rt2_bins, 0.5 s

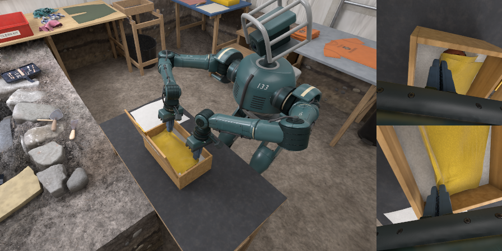R 460 -168 84, 14 0 -99, 99 -2 14, 3. L 464 41 85, 16 -1 -99, 99 -2 16, 3. Base. Camera 837 462 837, -43 -56 -71, -79 62 0

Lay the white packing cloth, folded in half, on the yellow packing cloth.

0 124 129 119 128 128 128 215 124 129 119 128 129 128 214 128 128 128
